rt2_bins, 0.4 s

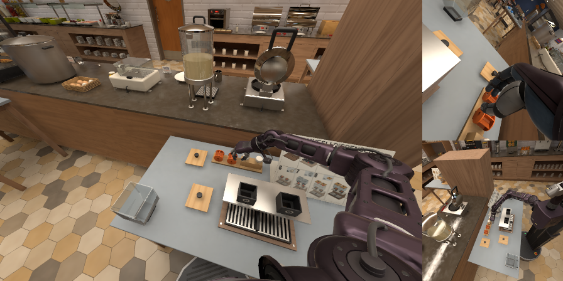R 491 -252 172, 12 1 -99, 49 87 7, 19, tips 13 23 105, 20 54 106, 5 54 105, -8 34 55, -18 33 50. Base. Head -14 46. Camera 129 -23 713, 68 -17 -72, -25 -97 0

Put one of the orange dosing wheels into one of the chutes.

0 181 119 94 107 112 127 211 128 129 128 128 127 128 128 128 128 128 128 129 128 128 128 128 128 128 128 128
